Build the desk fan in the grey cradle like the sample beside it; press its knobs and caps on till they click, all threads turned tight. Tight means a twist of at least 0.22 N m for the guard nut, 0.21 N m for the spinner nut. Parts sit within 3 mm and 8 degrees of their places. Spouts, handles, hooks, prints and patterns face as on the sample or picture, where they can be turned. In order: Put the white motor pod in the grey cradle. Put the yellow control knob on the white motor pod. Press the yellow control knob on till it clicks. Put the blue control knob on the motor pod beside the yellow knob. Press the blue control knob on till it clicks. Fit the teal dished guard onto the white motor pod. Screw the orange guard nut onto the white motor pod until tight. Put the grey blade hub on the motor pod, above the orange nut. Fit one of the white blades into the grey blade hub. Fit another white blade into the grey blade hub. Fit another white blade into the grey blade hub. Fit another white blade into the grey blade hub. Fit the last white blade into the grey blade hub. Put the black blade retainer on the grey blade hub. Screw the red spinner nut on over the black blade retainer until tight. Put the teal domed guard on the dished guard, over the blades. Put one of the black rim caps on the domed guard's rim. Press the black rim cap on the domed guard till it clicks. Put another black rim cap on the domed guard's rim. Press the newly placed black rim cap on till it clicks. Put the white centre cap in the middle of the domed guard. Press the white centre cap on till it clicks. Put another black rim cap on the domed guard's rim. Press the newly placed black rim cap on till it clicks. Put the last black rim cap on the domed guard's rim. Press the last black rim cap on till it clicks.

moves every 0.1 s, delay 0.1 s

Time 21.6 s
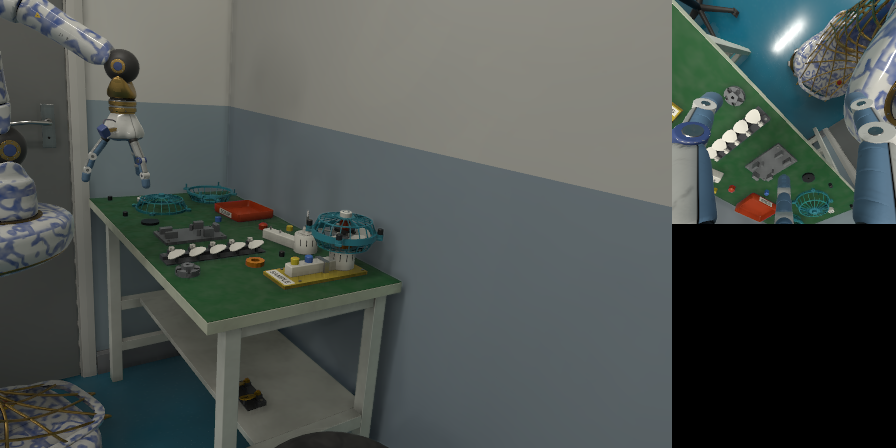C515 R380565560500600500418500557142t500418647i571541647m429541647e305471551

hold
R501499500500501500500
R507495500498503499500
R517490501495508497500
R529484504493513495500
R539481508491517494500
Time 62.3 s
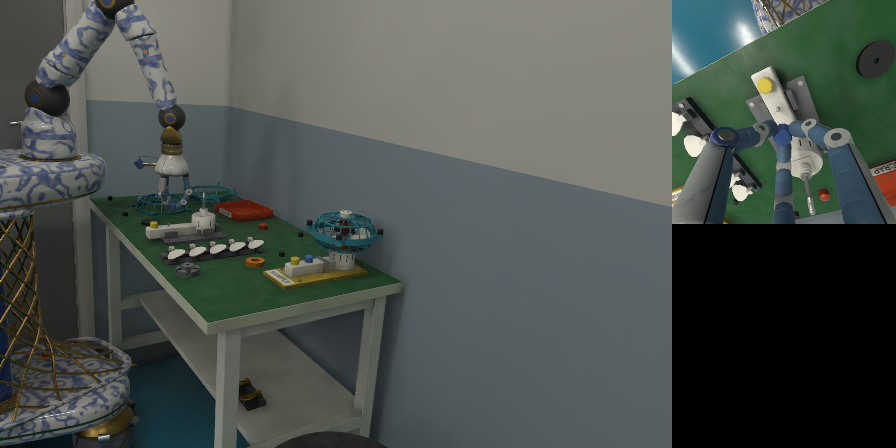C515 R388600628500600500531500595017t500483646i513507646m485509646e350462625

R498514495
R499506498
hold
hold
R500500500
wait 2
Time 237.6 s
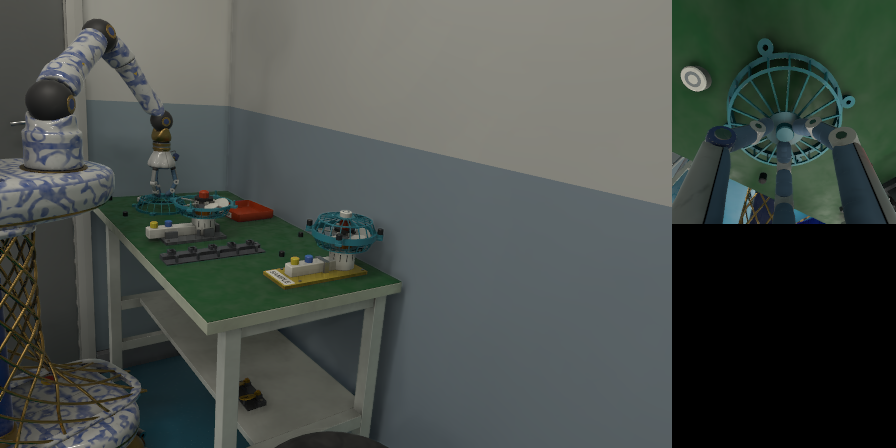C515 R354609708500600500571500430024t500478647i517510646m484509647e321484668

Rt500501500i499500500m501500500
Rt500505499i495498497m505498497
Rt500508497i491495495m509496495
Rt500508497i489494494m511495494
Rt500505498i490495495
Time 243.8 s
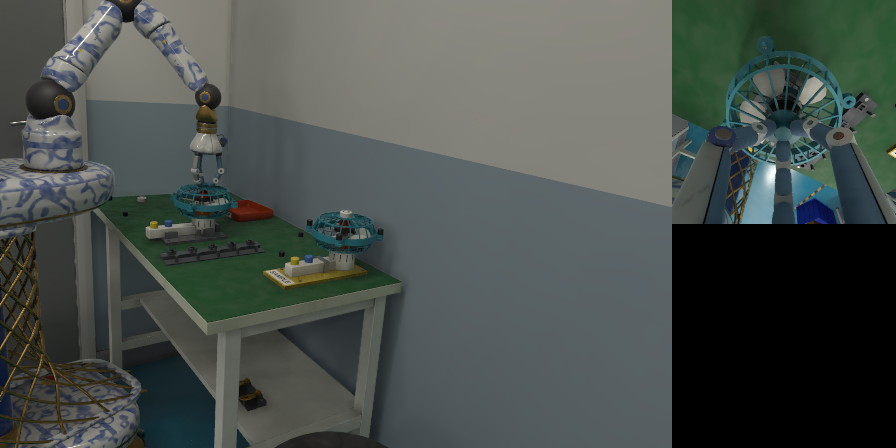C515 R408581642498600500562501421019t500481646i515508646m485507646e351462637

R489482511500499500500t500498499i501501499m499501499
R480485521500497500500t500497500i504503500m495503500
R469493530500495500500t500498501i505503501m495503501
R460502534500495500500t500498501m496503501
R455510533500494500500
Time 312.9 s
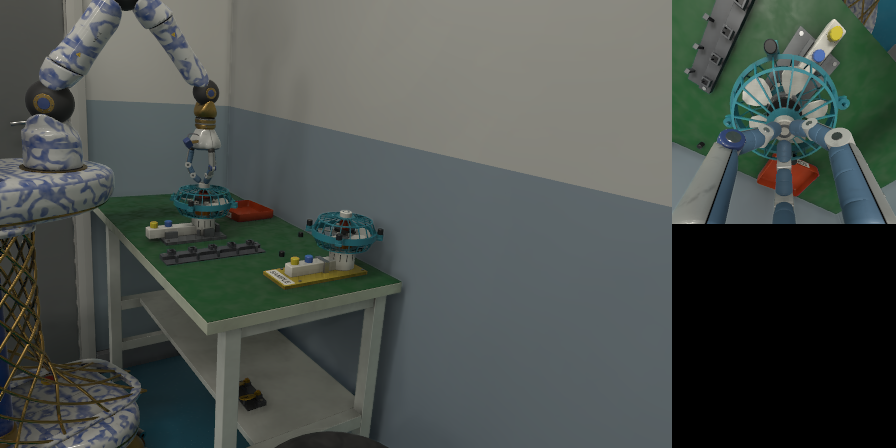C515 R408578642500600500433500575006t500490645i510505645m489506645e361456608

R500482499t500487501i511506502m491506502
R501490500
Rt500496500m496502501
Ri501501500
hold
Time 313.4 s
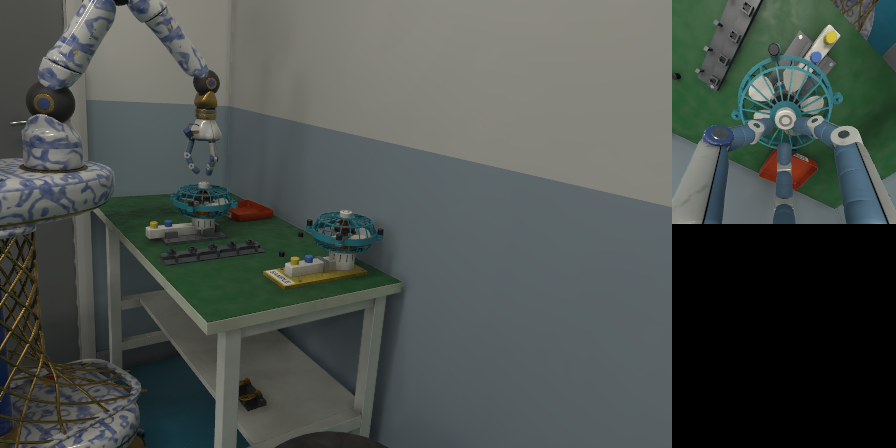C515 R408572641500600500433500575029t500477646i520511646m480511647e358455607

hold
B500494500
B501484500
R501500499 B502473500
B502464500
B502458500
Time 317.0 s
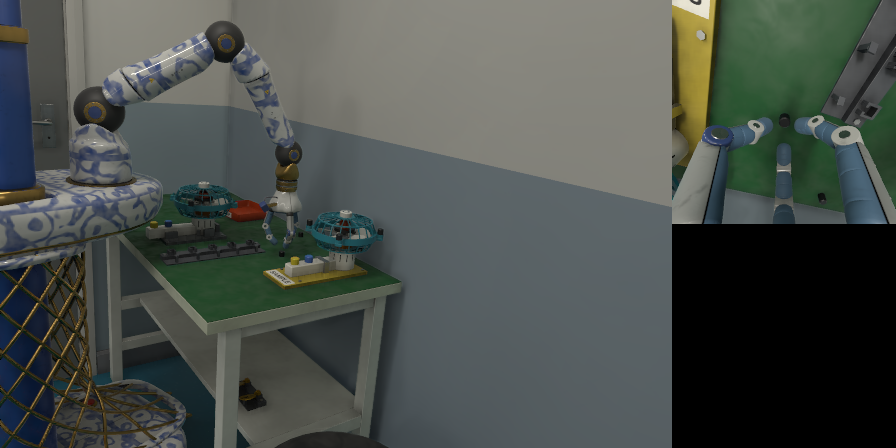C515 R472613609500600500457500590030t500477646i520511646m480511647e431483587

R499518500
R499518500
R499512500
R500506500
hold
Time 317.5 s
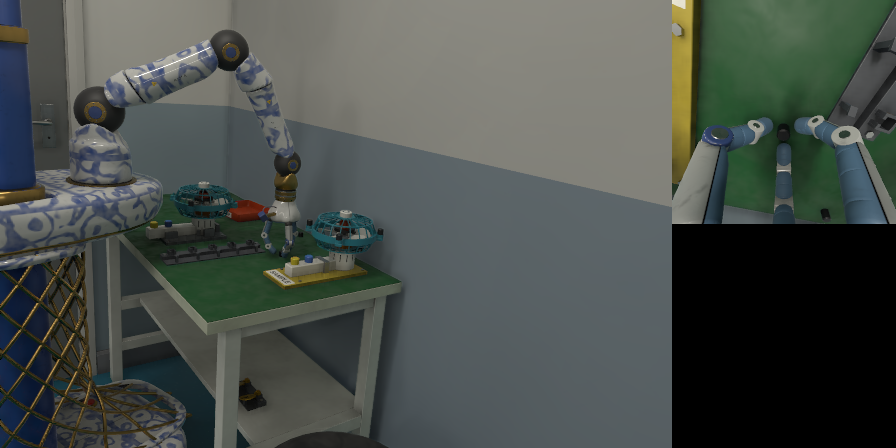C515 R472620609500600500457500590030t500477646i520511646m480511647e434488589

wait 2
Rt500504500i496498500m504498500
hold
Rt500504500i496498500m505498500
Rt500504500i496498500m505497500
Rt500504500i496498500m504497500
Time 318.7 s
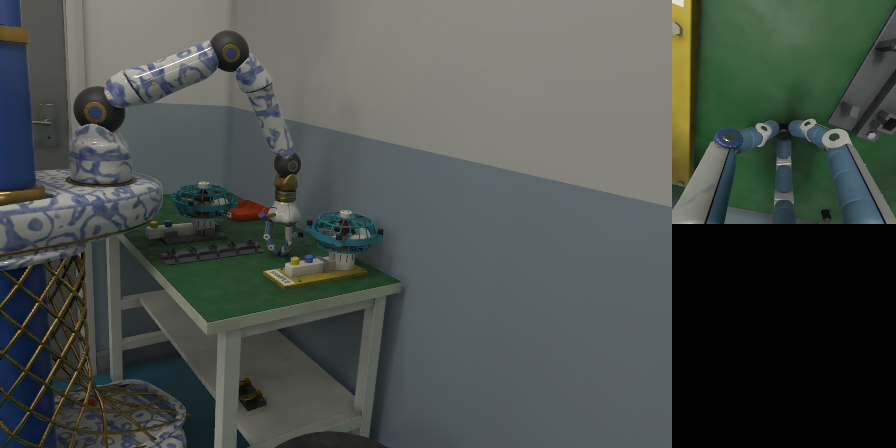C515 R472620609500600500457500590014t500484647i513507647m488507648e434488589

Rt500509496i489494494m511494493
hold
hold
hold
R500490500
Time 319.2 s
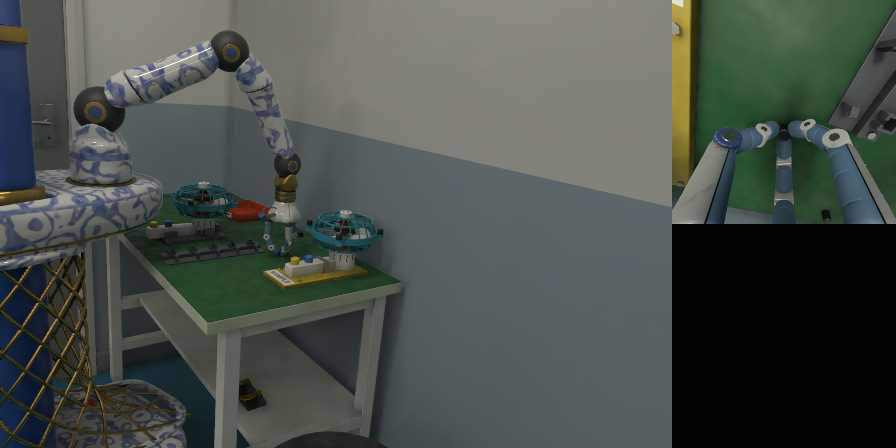C515 R472620609500600500457500590011t500486646i512507646m490506646e434488589

R500479500
R499467500
R499456500
R497449502
R493447505
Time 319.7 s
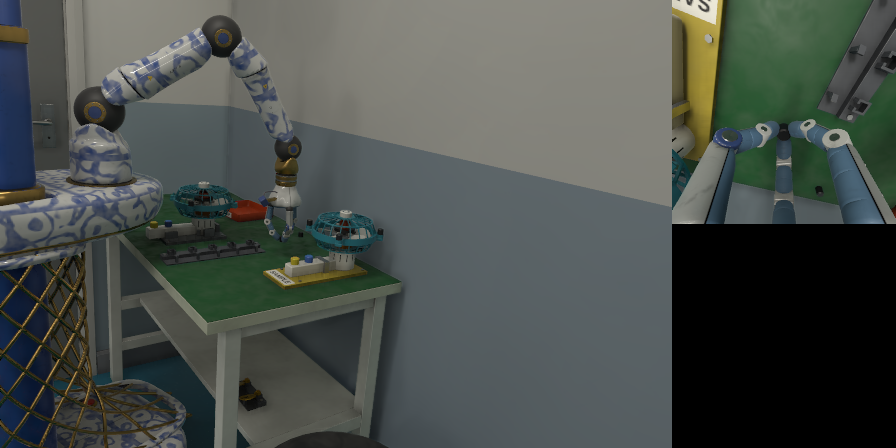C515 R472606609501600500457500590011t500485646i512507646m490506646e428478586

R484454514i490493494m509495495
R472464524
R462474530500501501500
R455482532
R452486530500501500500
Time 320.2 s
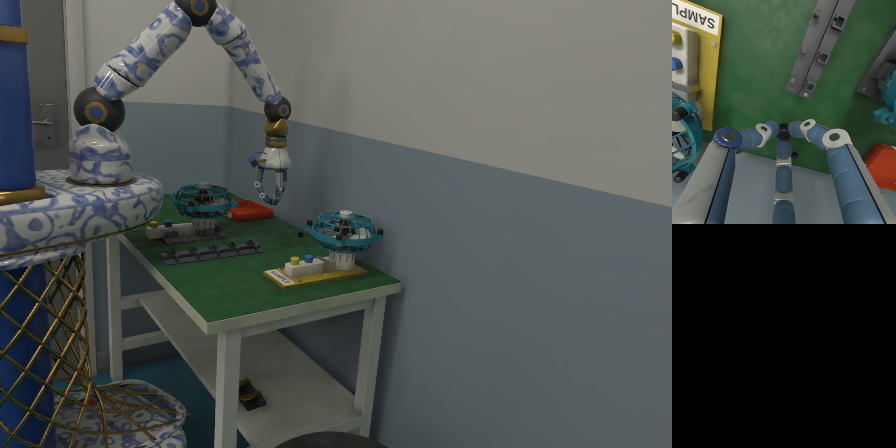C515 R460584619501600501458500591011t500485646i512507646m490506646e412463587

R449487527500502500500
R448487524500502501500
R447488521
R446489518500501501500
R445488516
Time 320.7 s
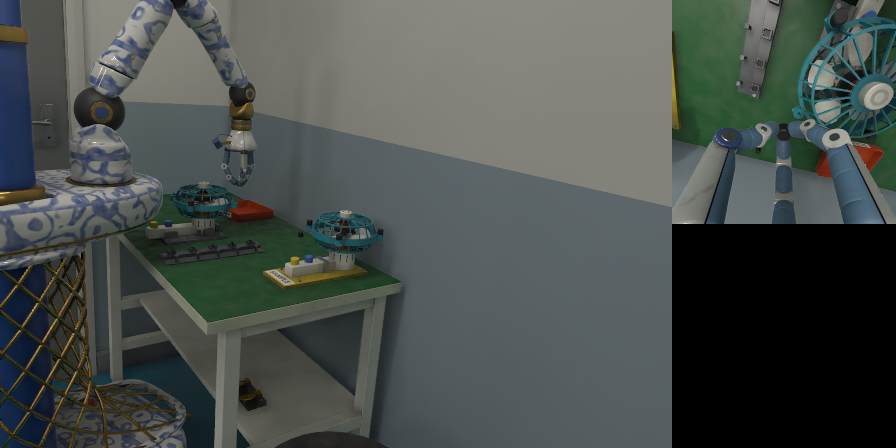C515 R433576635501600500460500592011t500485646i512507646m490506646e395454592

R444488514500501501500
R443490512i490493494m508495496
R442493510500501501500
R444498508
R452511505500501501500
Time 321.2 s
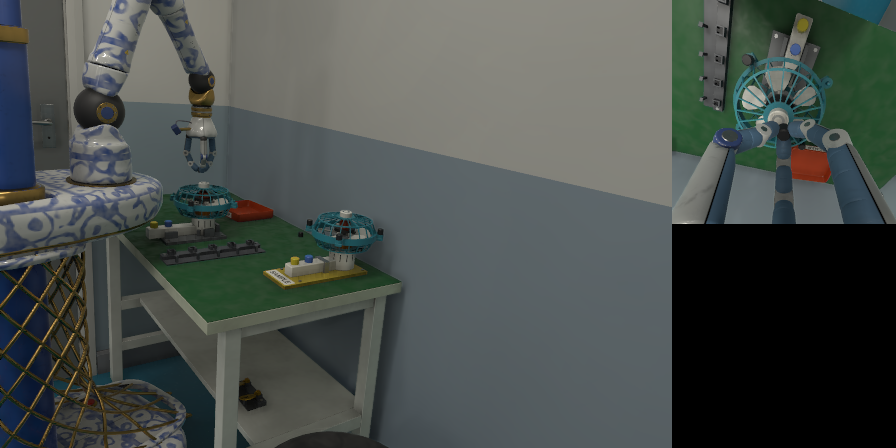C515 R399571644501600500462500593011t500485646i512507646m489506646e377448591

R461523503
R475530503
R488530501
R496523500
R499514500
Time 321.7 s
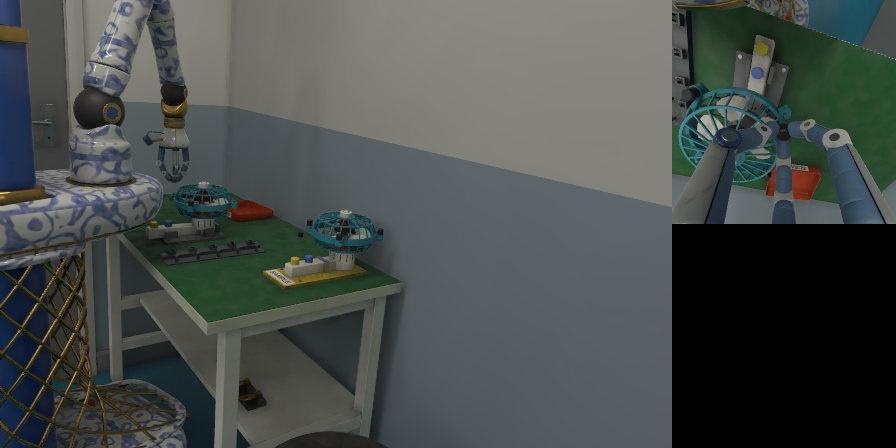C515 R384583645500600500463500593011t500485646i512507646m489506646e378452601

R499506500
R500501500
hold
R500500500
Ri491492494
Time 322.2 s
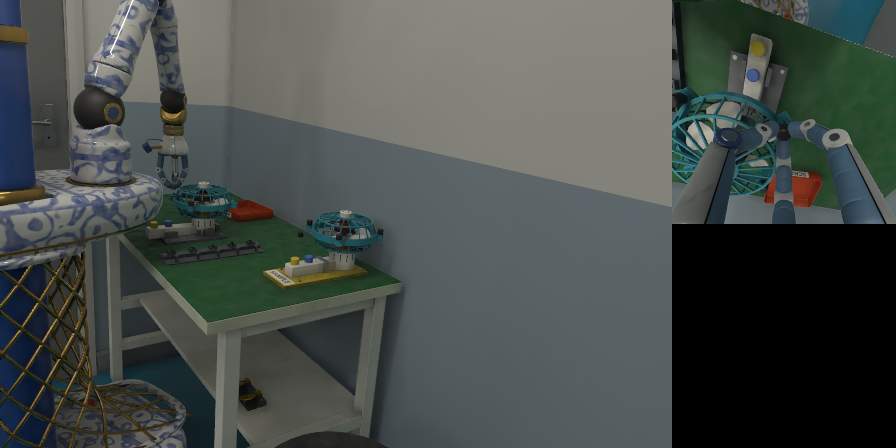C515 R383586645500600500463500593011t500485646i512507646m489506646e380453604

hold
hold
R501501500
R501503501t500506497i494494496m504497498
R501504501
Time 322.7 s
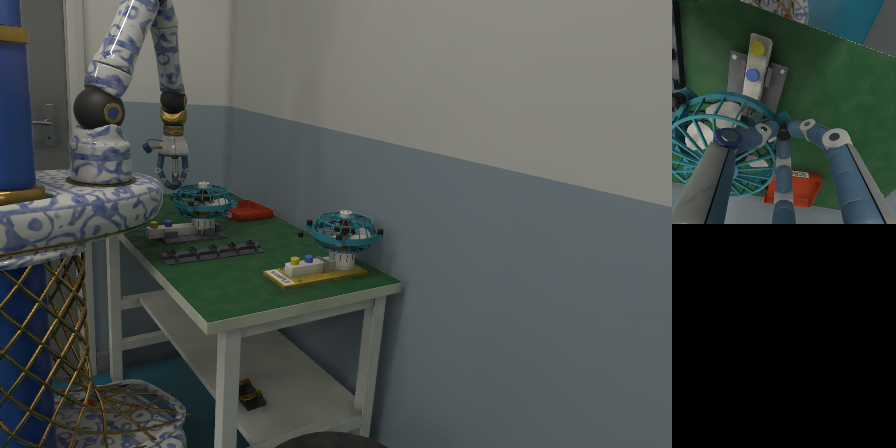C515 R384587646500600500463500593011t500485646i512506646m490506646e380453604

R501505500
R500505500
R500505500
R500505500
R500505500
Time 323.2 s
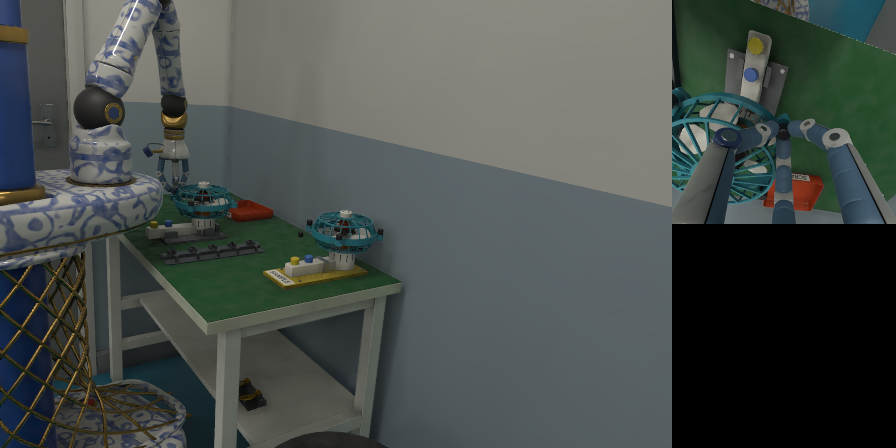C515 R384590646500600500463500593011t500485646i512506646m489506646e381455607

R500504500
R500504500
R500504500
R500500500t501508497i492494495m506496497
Ri491493495
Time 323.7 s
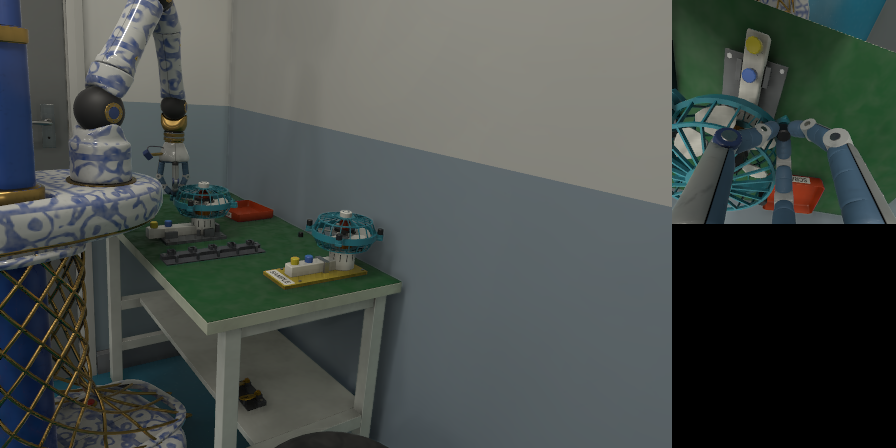C515 R384591646500600500463500593011t500485646i512506646m489506646e381456609

hold
Rt501508496
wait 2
Rt501507497i492494496m505496497
R500500500t500503499i497498499m502498499
Rt500499500i501500500m499500500
Rt500499500i501500500m499501500
Rt500498500i502501500m499501500
Rt500498500m498501500
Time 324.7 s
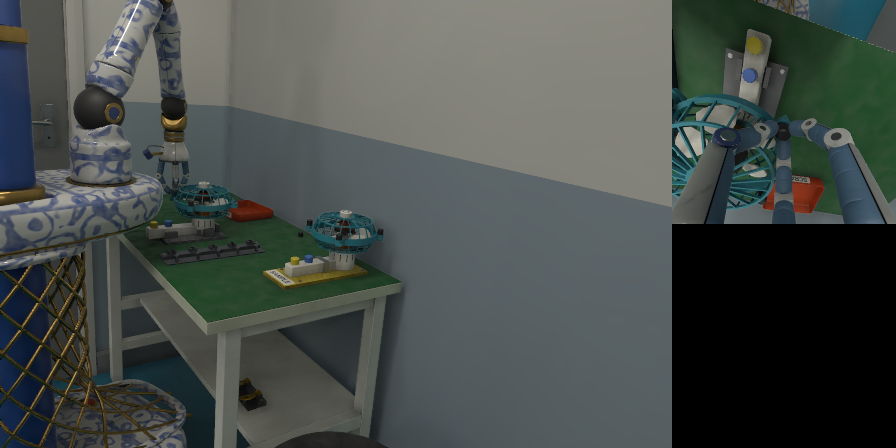C515 R384591646500600500463500593016t500483646i514508646m488507646e381456608

Rt500497500i502501500m498501500
Rt500498500m496502500
Ri502501500
Rm497502500
R500499500i501501500
R500495500
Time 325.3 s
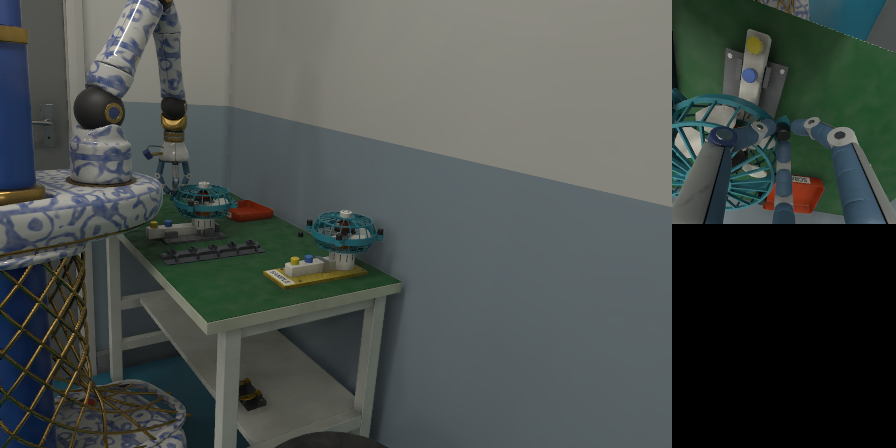C515 R384591646500600500463500593022t500481646i516509646m483509646e381456608

R500490499
R500488499500500498500
R500489500500500496500
R499493501500500496500
hold
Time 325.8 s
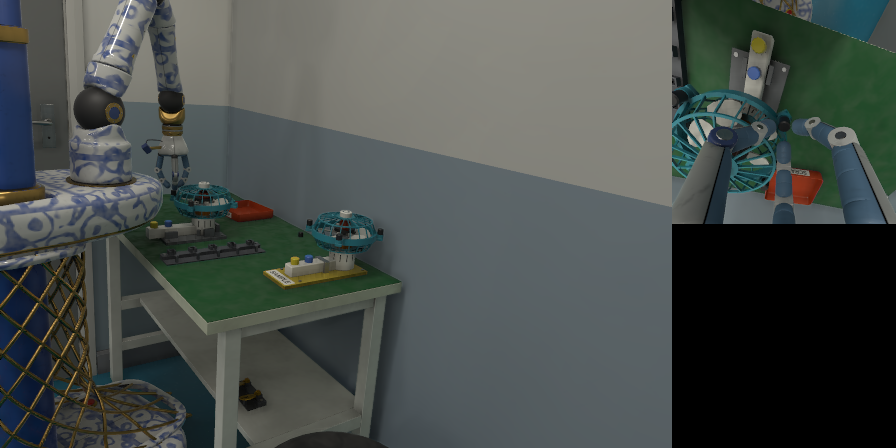C515 R384586646504600501463501593022t500481646i517509646m483510646e378453605

hold
R500501500499500498500t500501500i499499500m501499500
R500501500499500496500t500505500i496498500m504498500
R500501500499500496500
R500501500500500497500t500505500i496498500m504498500
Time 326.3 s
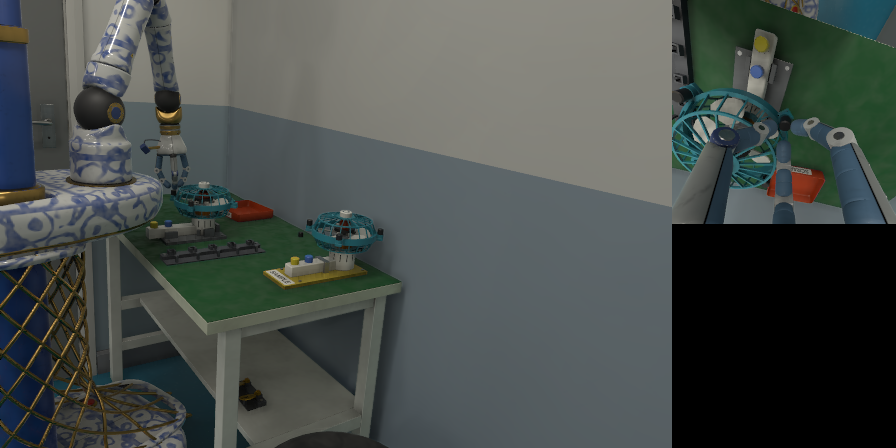C515 R384586646509600499463504593016t500485646i514508647m486508647e375453606

R500501500500500496500t500505500i496498500m504498500
R499501500499500496500t500505500i496498500m504498500
R499502500t500505500i496497500m504497500
R500503500t500505500i496497500m504497500
R502504500t500505500i495497500m505497500
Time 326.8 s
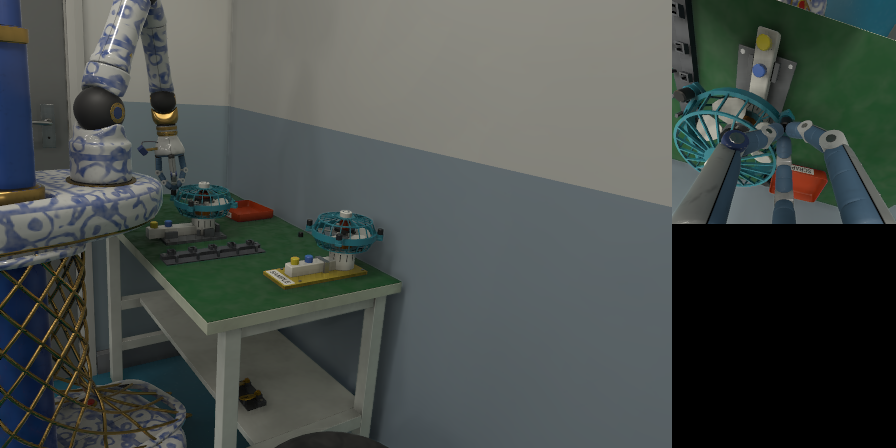C515 R384587646514599498463507593004t500492647i509505647m491505647e372453608

R503506499i499500500m505497500
R504508499t500502499i498499499m503499498
R505509499t500506496i493496496m507496495
R505509499
hold
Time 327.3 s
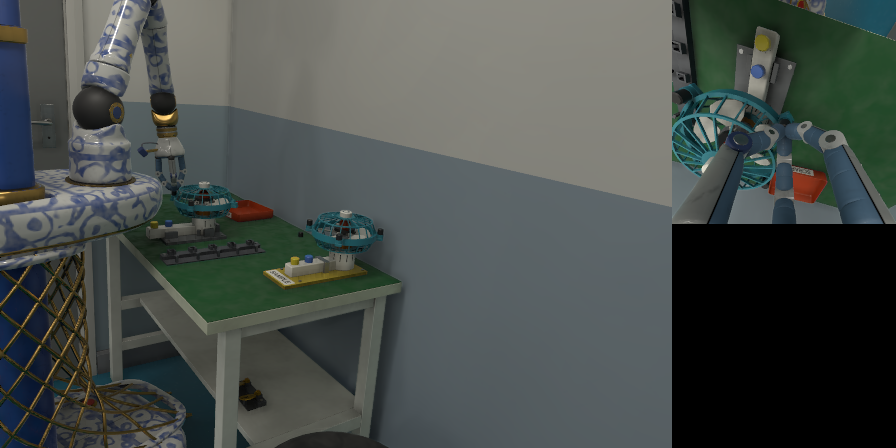C515 R384588646513599498463506593001t500493646i508505645m493505647e373454609

hold
hold
R503494500t500503498i494496498m505496496
R503480500t500495499i501500500m498500498
R509470502500502500500t500486501i510505501m490505500
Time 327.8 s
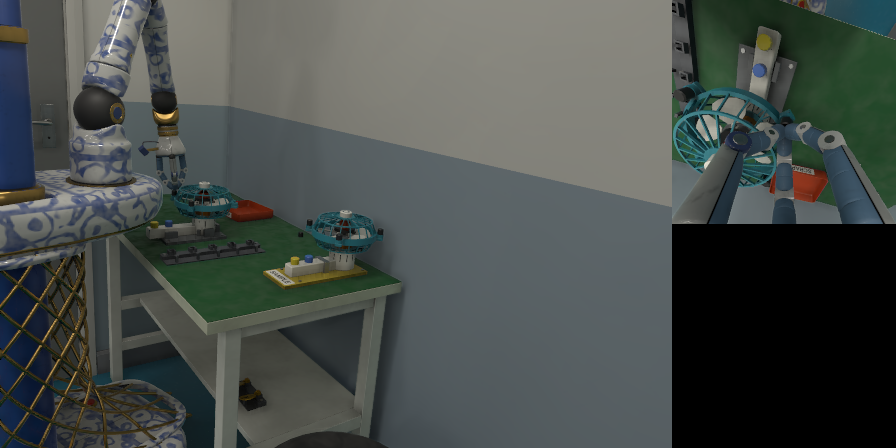C515 R384586646513599498463507593000t500493646i507504646m493504646e373454607

R519468505501505500500t500485501i513507501m487507501
R536476511501509501500
R551486514502513501500t500495500
R559493515502516502500
R560498514502518502500
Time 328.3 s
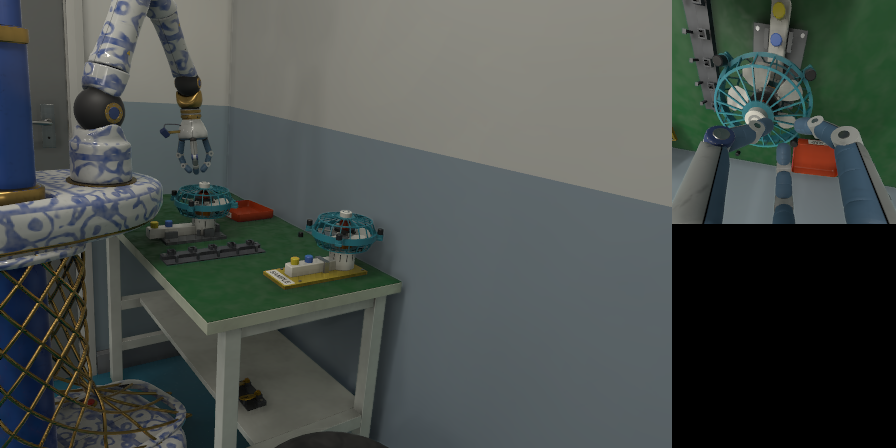C515 R406573651510599498482503598029t500477647i520511646m480511647e379451600

R560505514502519501500
R560512513502519501500
R558519512503519501500
R555526510503519501500
R552531509502519501500
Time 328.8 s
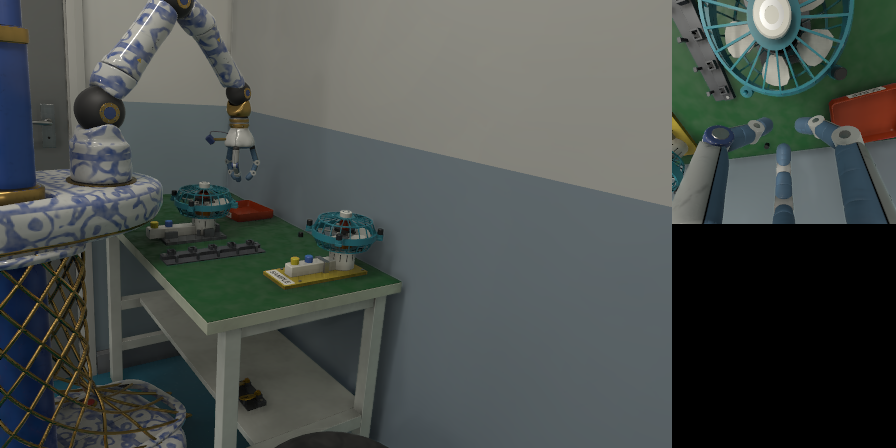C515 R438581656506600499518500598030t500477647i520511647m480511647e398463610

R550534508502518501500
R550537508502518501500
R550537507501518501500
R549537506501517501500
R547536505502515501500
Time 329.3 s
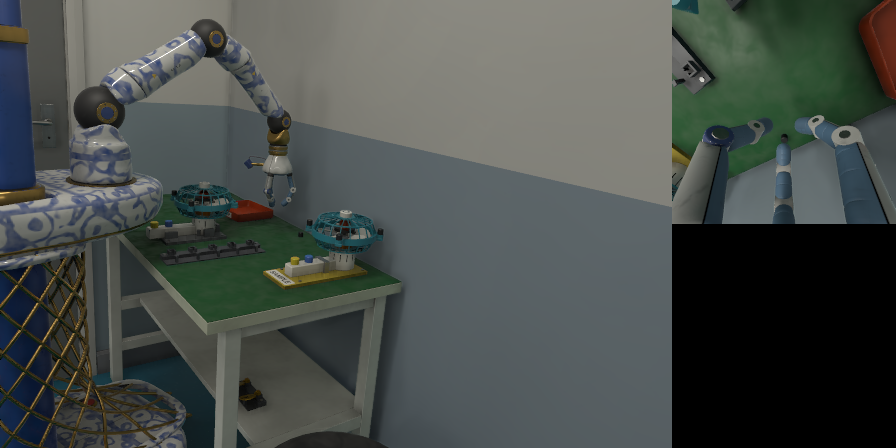C515 R464598659502600499547500588030t500477647i520511647m480511647e414481617

R541531504502513501500
R532525504501510500500
R521518503501506499500
R512511502501503499500
hold
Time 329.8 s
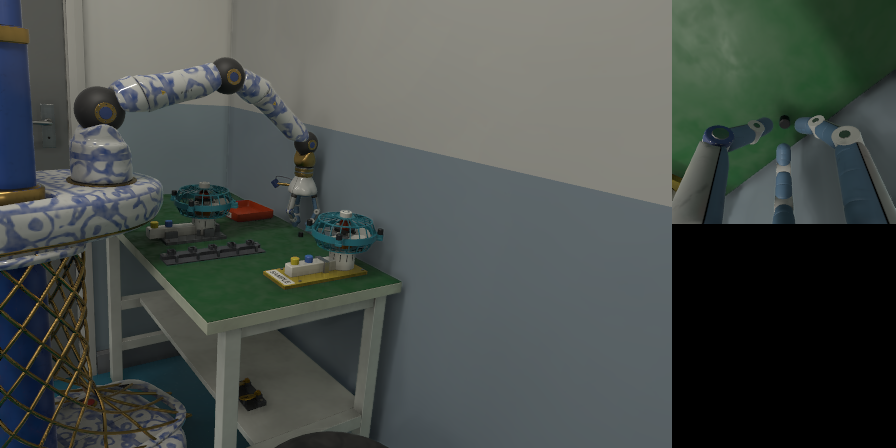C515 R481612660500600500563500578030t500477647i520511647m480511647e426503619

R501501500
R500500500500500500500
hold
hold
R499510501
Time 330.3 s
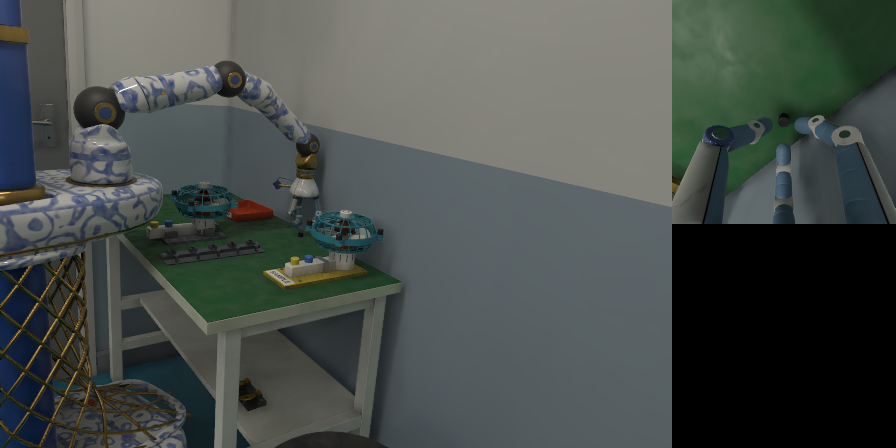C515 R482613660500600501563500577030t500477647i520511647m480511647e427505619

R499519501
R500518500
R500512500
R500506500
hold
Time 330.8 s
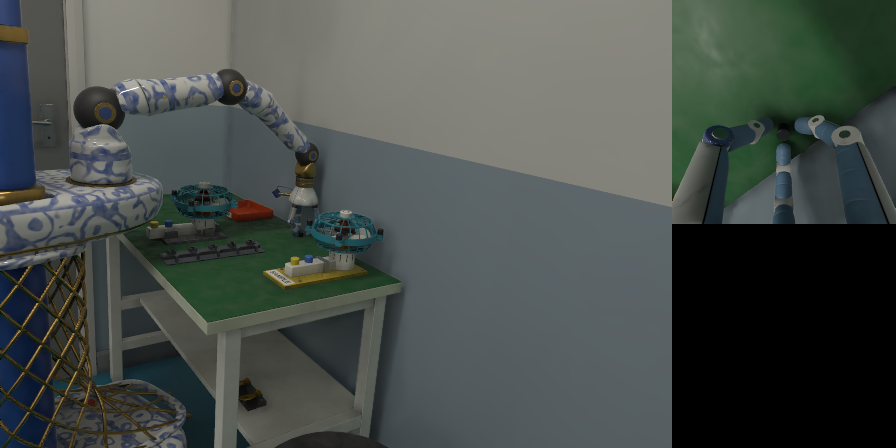C515 R482620660500600501563500577030t500477647i520511647m480511647e428511620

hold
hold
Rt500505500i496498500m505498500
hold
Rt500505500i496498500m505497500
Rt500505500i496498500m505497500
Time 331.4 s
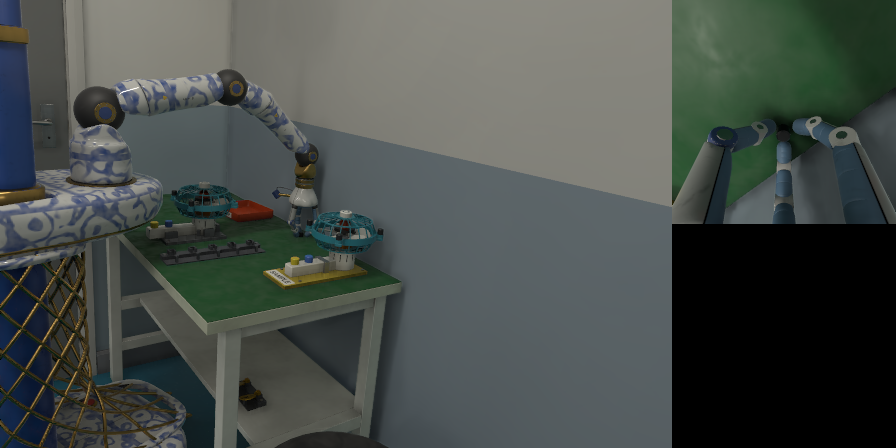C515 R482620660500600501563500577022t500481647i517510647m484510647e428511620

Rt500505500i496498500m505497500
Rt500505500i496497500m505497500
Rt500505500i496497500m505497500
Rt500502499i498499499m503498498
Rt500505497i493497496m507496495
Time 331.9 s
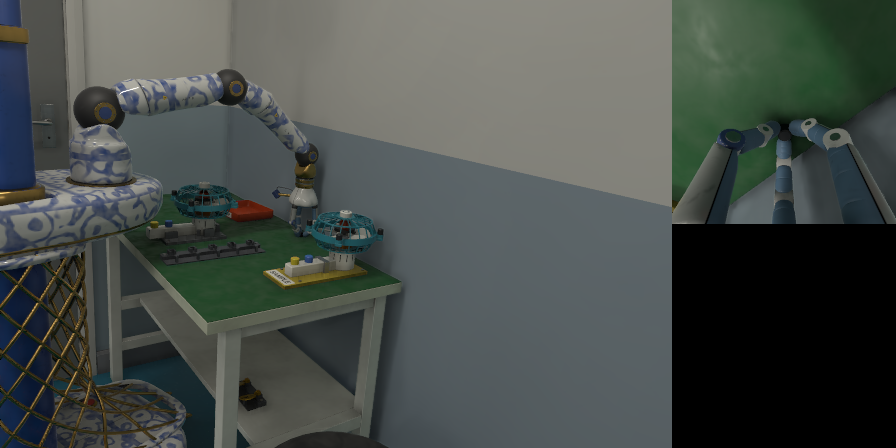C515 R482620660500600501563499577013t500486648i514508648m488507648e428511620

Rt500508495i489494493m511493493
Rt500509495i489494493m512493493
Ri490494494
hold
Rt500505498i493496497m508496496
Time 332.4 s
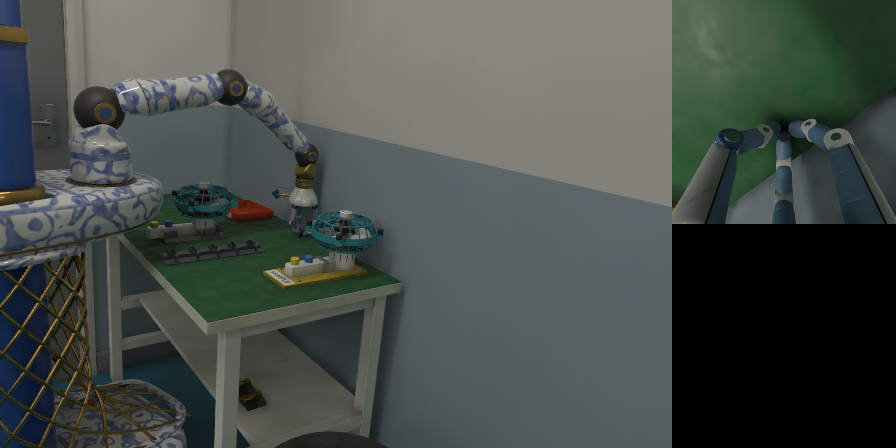C515 R482620660500600501563500577011t500487646i513507646m489506647e428511620

hold
R500495500
R499487500
R494477497
R485468493
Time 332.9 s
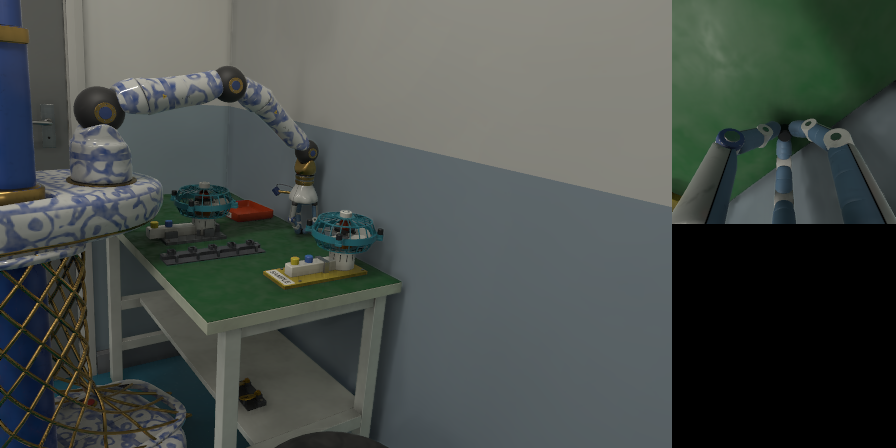C515 R482616660500600501563499577011t500487646i513508646m489507647e428509620

R474465488
R464466483
R458468480499499500500t500507496i491495495m509495495
R455470480t500508496i490494495m511494494
R454472479499499501500i489494494
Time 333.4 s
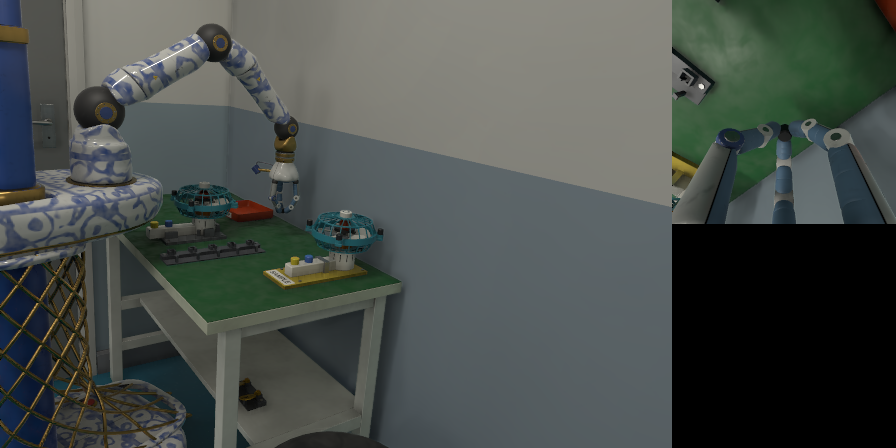C515 R462597652501600501563498578011t500487646i513507646m489507647e414478614

R454473479
R455474479
R456475480500499501500
R460483482
R468494485
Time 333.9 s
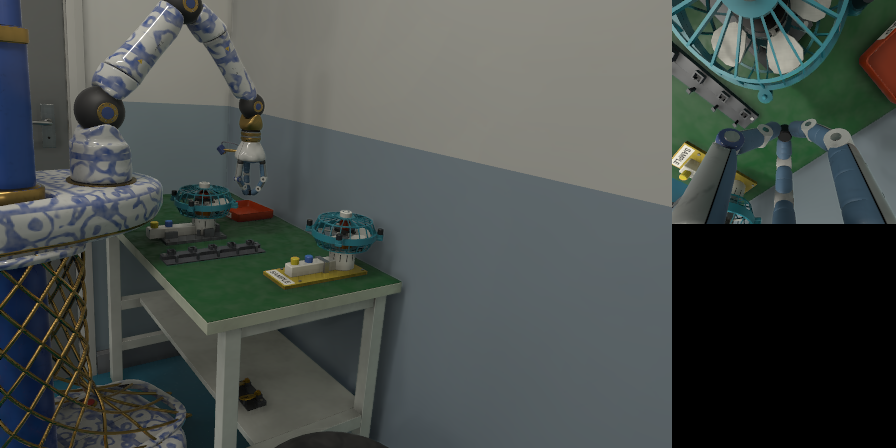C515 R437584641501600501562498579011t500487646i513507646m489507647e397460604

R479503491
R490508496t500507497i491495496m509494495
R496507498t500505498i493496497m508495496
hold
Rm508496496
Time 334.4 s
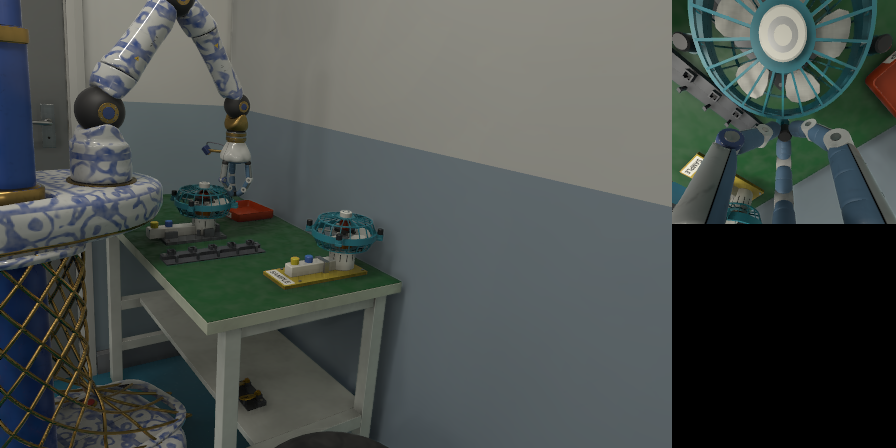C515 R431586639501600501562499579011t500487646i513508646m489506647e395459604

hold
hold
hold
R501501500
R502503499
R503504498499500501500
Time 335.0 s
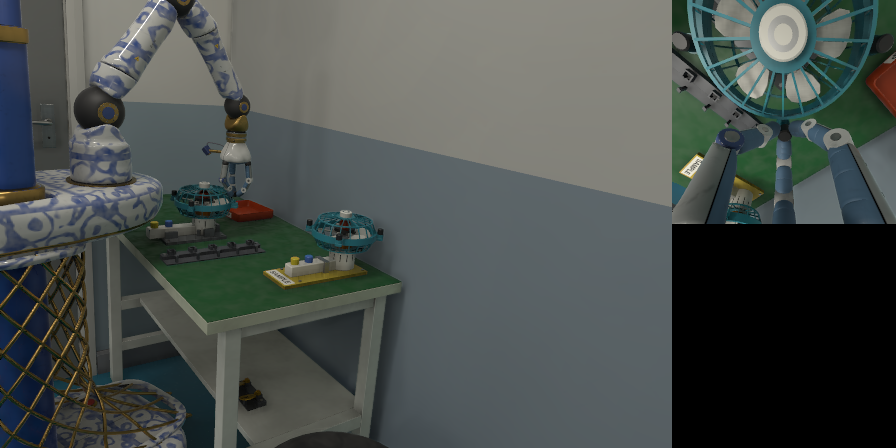C515 R432587639500600501562499579011t500487646i513507646m489507647e396459604

R502505498
R500505499500500500500
R499505500
R500505500
R501505500
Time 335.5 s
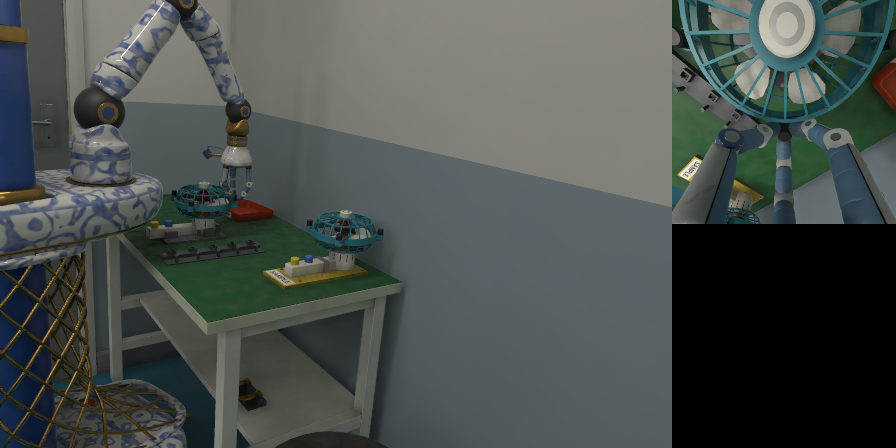C515 R432590638500600500562500579011t500487646i513507646m489507647e398461605

R500505500
R500504500
R500504500
Rt500507497i492495496m508495496
R500499500t500508496i490494494m510494494
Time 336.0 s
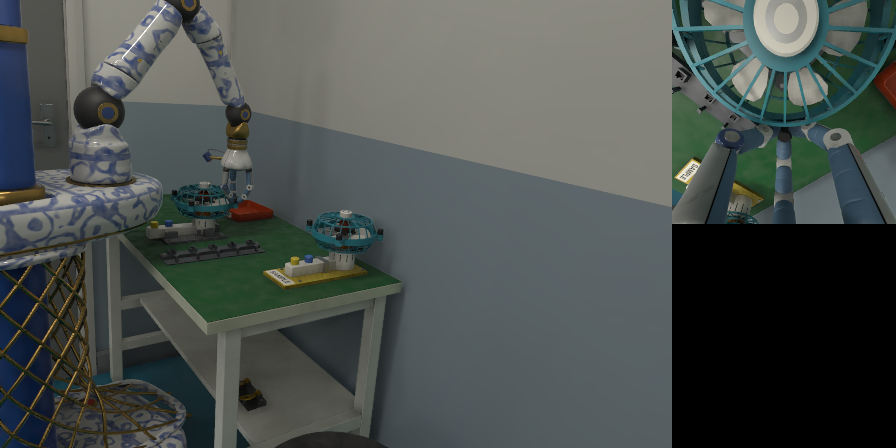C515 R432592638500600500562500579011t500487646i513507646m489507646e399462606

hold
Rm510494495
Ri490494495
hold
hold
Rt500504498i494497497m506497497
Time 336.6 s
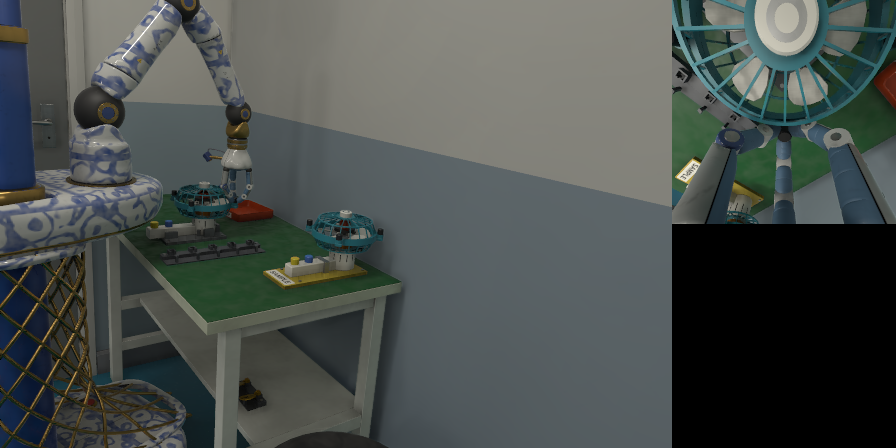C515 R432591638500600500562500579013t500486647i514508647m488507647e398461606

Rt500501500i499500500m501500500
R500500500t500499500i501500500m499500500
Rt500499500i501501500m499501500
Rt500498499i502501499m498501499
Rt500497500m498501500
Rt500496500i503502500m497502500
Ri502501500m497502500
Ri501500501
hold
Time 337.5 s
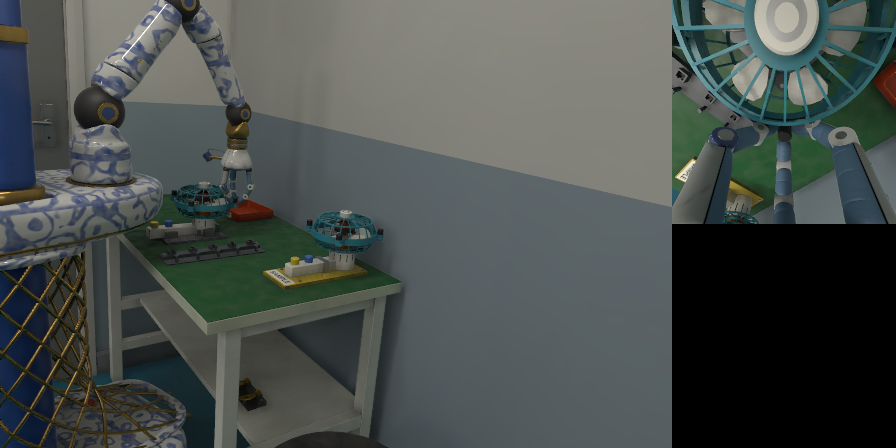C515 R432591638500600500562500579021t500481646i517510646m484509647e398461606

R500497500
R500492500
R500489500500500501500
R500489499501500504500
R500491500501500505500i500501500
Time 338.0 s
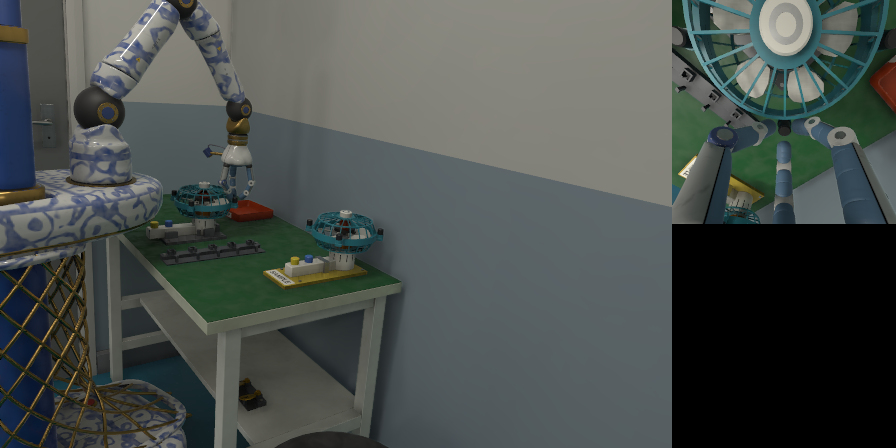C515 R432588638498600500562501579022t500481646i517509647m484510646e397460604

hold
hold
hold
hold
R501500499500500502500t500504500i496497500m504498500
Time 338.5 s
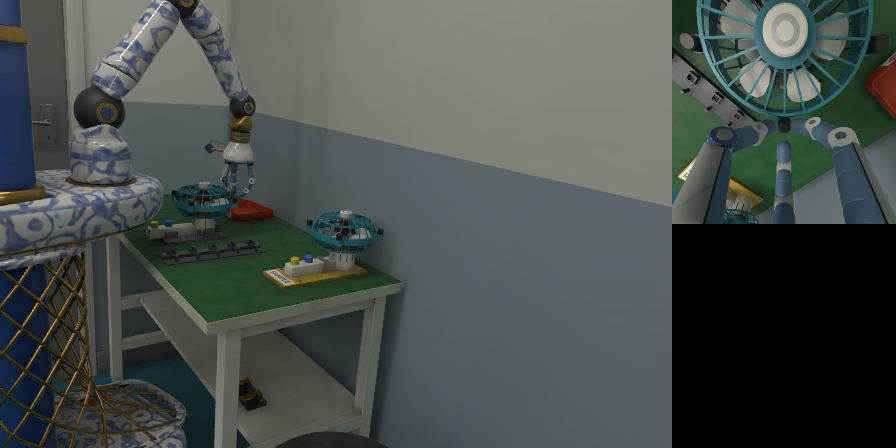C515 R432586638495600501562502579022t500481646i517510647m484510646e398460602

R501501500500500504500
R501502500501500504500t500505500i495497500m504497500
R501501500501500503500t500505500i495497500m504497500
R501501499500500503500t500504500i495497500m504497500
R501501500500500503500t500505500i495497500m505498500
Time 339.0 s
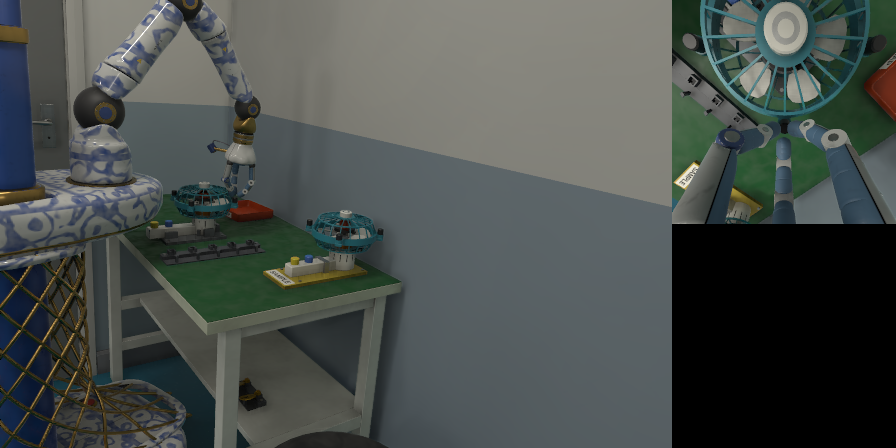C515 R432586638489599502561505579009t500488646i511506647m489506647e401461602

R500502500500500502500t500505500i495497500m505498500
R500503500t500505500i495497500m505497500
R499504500t500505500i496498499m505497500
R497506500t500503498i494497496m505497497
R496507500
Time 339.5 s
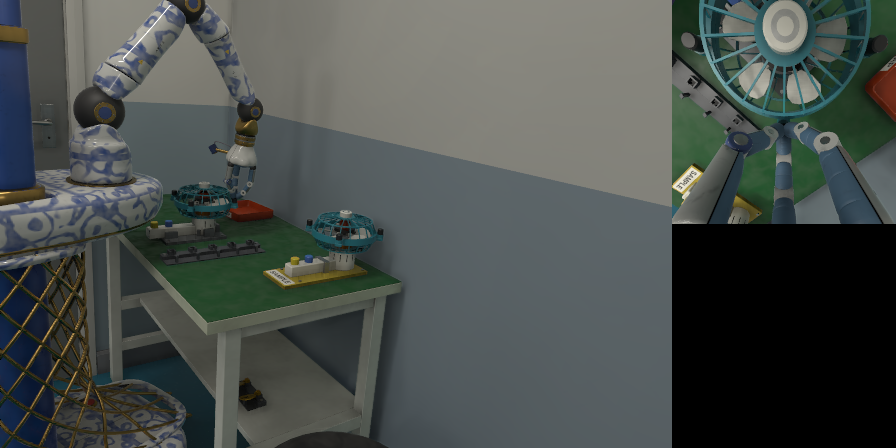C515 R432588638487599502561506579000t500493648i507504648m493504648e403462602

R495509500t500505496i490495494m508495494
Ri492495495m508496495
hold
hold
R498495499t500501499i496497497m506497497
R501483500t500486501i510505500m492505500
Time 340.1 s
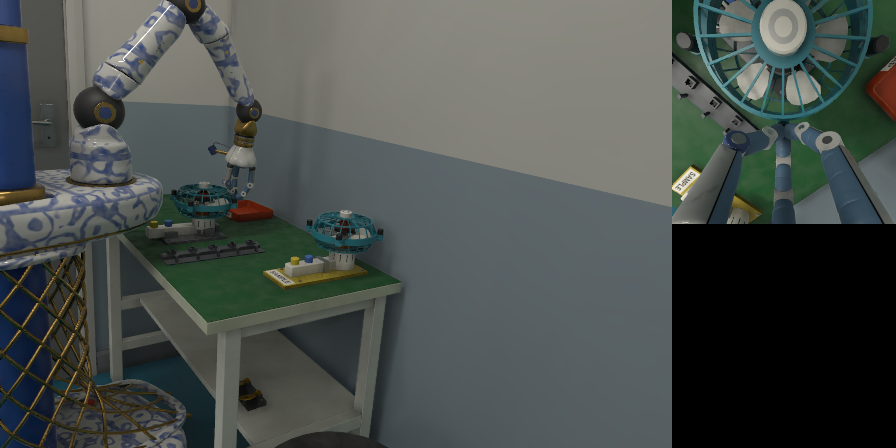C515 R432588638488599503561506579001t500493646i507504646m491504647e403462602

R504470502500500499500t500471502i525514501m476514501
R506461505500500497500t500467501i530517501m471517501
R508457510499500495500i522513500
R511457513499500493500
R511463513499500494500
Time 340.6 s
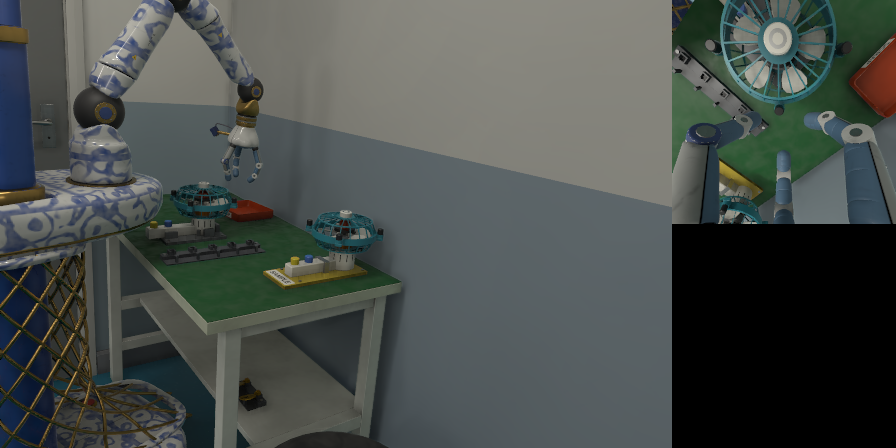C515 R434572641491600502561504579062t500460647i533519647m467519647e394456598

R509472510499500495500
R506482507499500496500
R503489504500500498500
R502495502
hold
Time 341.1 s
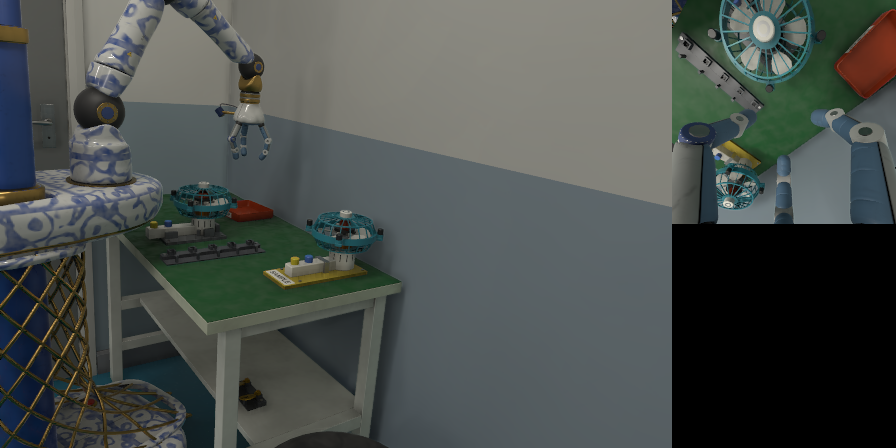C515 R439558645500600500562500579070t500457647i537521647m463521647e389453596

hold
hold
hold
hold
hold
